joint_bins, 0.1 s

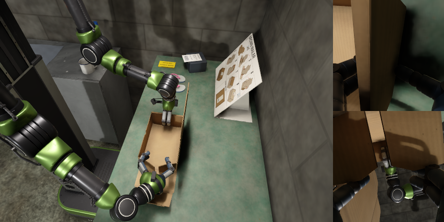R joints 20 4 59 85 -67 153, 473 -122 89, -5 97 -23, -99 -2 11, 61, tips 0 -38 140, 12 40 143, -12 40 142. L joints -14 5 78 -18 -87 -74, 473 106 22, 0 -36 -93, 0 93 -36, 14, tips 0 17 128, 12 -14 130, -12 -14 130. Torso joints 785. Base. Camera 577 -500 804, -12 65 -75, 98 17 0

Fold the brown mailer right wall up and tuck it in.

128 128 128 128 128 128 130 128 128 128 128 128 128 128 128 128 122 129 127 118 123 133 79 128 135 129 128 122 128 128 121 128 128 128 128 128
